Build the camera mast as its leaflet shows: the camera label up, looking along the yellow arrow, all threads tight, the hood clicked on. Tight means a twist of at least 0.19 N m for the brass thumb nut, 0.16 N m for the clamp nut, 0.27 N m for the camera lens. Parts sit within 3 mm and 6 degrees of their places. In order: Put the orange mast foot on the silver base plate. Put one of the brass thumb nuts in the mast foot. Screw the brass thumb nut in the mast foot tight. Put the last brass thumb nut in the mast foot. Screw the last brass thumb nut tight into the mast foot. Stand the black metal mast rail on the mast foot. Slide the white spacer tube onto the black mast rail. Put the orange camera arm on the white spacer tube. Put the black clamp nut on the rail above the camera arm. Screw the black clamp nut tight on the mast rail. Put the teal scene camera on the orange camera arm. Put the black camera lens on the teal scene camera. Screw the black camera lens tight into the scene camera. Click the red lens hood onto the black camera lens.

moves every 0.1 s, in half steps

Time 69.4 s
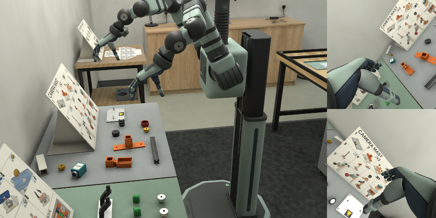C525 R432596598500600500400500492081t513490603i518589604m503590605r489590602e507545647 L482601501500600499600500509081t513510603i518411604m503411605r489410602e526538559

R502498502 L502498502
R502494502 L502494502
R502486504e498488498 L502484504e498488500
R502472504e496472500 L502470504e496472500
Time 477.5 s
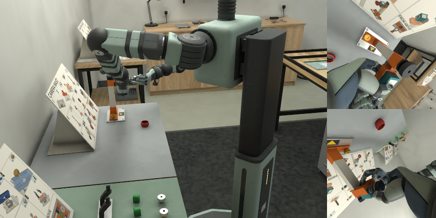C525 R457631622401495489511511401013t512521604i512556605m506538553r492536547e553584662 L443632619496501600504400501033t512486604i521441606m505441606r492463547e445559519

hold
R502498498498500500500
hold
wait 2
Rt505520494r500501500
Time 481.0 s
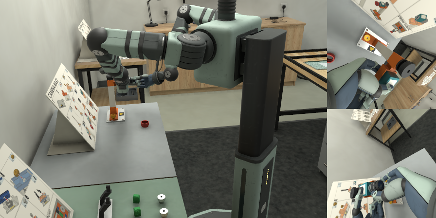C525 R457631622401495489488567573013t513521605i513558606m506536562r492534555e524557640 L443632619496500600504400501033t512486604i519441605m504441605r492463547e445559519

Rt501513496i502487496m500500498r500500498
Rt502520493i503481493m500500497
Ri503482494r500500497
R502498500484500498500i503481494m500500497
R502500502461500497500m500500497r500500498
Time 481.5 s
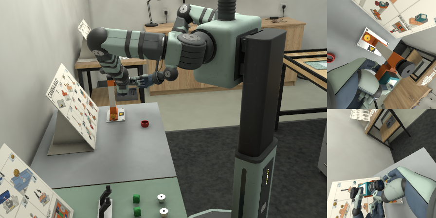C525 R456631622401495489489571570012t513523604i513557605m506536559r492534553e524556640 L443632619496500600504400501033t512486604i519441605m504441605r492463547e445559519

R504500502451498494500r500500498
R504500502449498494500
R502498500449498494500i502482494m500500497r500500498e522476518 Lt504465488
R502498500449496494500
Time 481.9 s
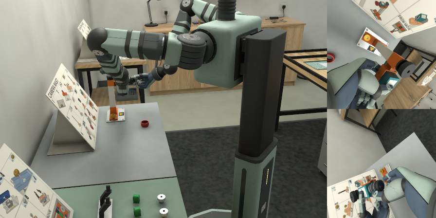C525 R456631622401495490491592539012t511522604i513556605m506536557r492534551e528548642 L443632619496501600504400501033t512486604i519441605m504441605r492463547e445559519

R502498500449496494500t504519494i503483494r500500498
R502498500449496496500m500501498r500501498
R504498500451496496500
R504500502449496494500
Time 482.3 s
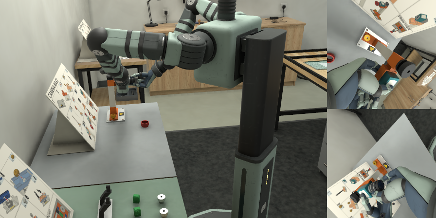C525 R456631622401495489495600502012t512522604i514556605m506537554r492535548e536549650 L443632619496501600504400501033t512486604i519441605m504441605r492463547e445559519

R502500500449496494500
R502500500451498494500t505519494r500501499 Lt504465488
R502498500461498497500
R502500500473498497500
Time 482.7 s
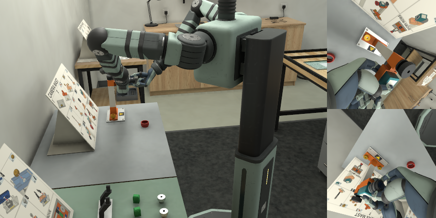C525 R457631622401495489499595468012t512522604i514556605m506538553r492535548e542553656 L443632619496501600504400501033t512486604i519441605m504441605r492463547e445559519

R502500500482498498500
R502500500484498498500 Lt504465488
R502500500484500498500
R502500500482500498500 Lm500518492
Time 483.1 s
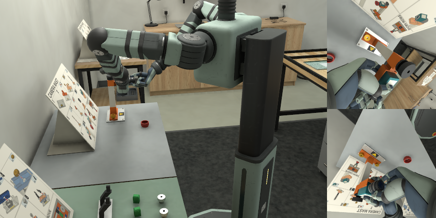C525 R457631622401495489501589455013t512522604i514556605m506538553r492536547e544555658 L443632619496501600504400501033t512486604i519441605m504440605r492463547e445559519

R502500500471498497500
R500500500459498497500
R502500500451498496500t506520494i501484495m500500499r500501499
R502500500451496494500 Li499520494
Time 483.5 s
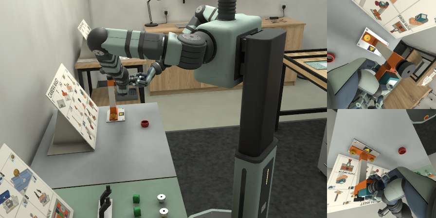C525 R457631622401495489504573432013t512521604i514555605m506538553r492536547e547562661 L443632619496501600504400501033t512486604i519441605m504441605r492463547e445559519

R502500500461496495500
R502500498473498497500
R500500498482500498500
R500502498484500498500
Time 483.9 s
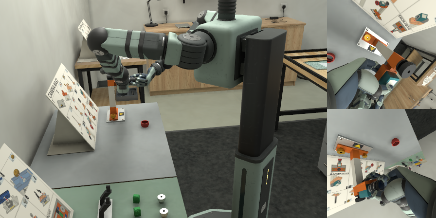C525 R457631622401495489507556417013t513521604i512556605m506537552r492537546e550568663 L443632619496501600504400501033t512486604i520441606m505440605r492463547e445559519

R502502498484500498500
R502502498482500498500
R500500498471498497500
R500500498459496495500
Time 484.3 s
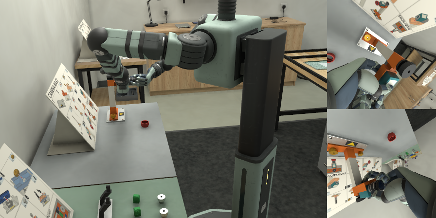C525 R456631622401495489508542410013t513521604i512556605m506537552r492537546e551573663 L443632619496501600504400501033t512486604i520441606m505440605r492463547e445559519

R502502500451496494500
R502502498451498494500
R502502498467498496500
R502502498486500500500
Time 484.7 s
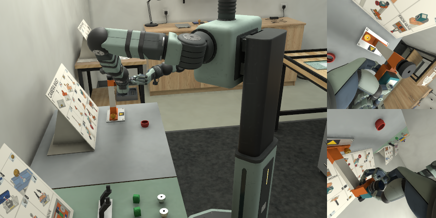C525 R457631622401495488511511401013t513522604i512556605m506537552r492537546e553584662 L444632619496501600504400501033t512486604i520441606m505440605r492463547e445559519

hold
hold
hold
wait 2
R500502496508500499500t503516496i502486496
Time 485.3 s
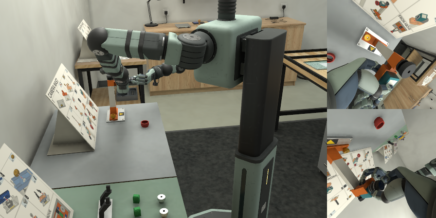C525 R457631622401495489510510401013t513522604i512556605m506537552r492537546e553585662 L443632619496501600504400501033t512486604i520441606m505440605r492463547e445559519

R500502496520500502500t501506499i501495499
R500502496551502504500t500499500i500501500
R500502496582506509500
R502500496596506511500i500501500
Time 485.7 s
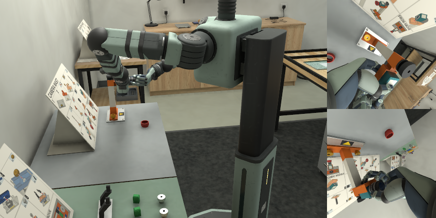C525 R456631622401495489507544411016t514520605i512558605m506537552r492537546e551573663 L443632619496501600504400501033t512486604i520441606m505441605r492463547e445559519

R502498496598504509500t500500499
R504498498596504509500t499498500i500502500
R504500500596506511500t499496500i500504500m500499502r500499502
R502500500596506511500t499496500m500499506r500498505
